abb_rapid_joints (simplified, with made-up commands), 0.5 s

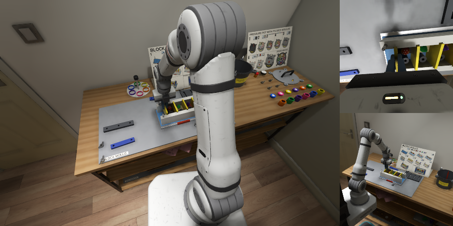R joints -15 24 114 0 42 3, 518 119 102, 0 0 -100, 20 -98 0, 7. Torso joints 452. Base. Camera 0 142 678, 63 -6 -77, -10 -99 0
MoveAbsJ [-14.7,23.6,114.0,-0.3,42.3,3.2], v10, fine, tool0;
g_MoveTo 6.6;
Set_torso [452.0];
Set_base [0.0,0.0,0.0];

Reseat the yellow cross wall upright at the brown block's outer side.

MoveAbsJ [-14.7,24.5,114.3,-0.3,41.1,3.2], v20, fine, tool0;
g_MoveTo 0.0;
Set_base [0.1,0.0,0.0];
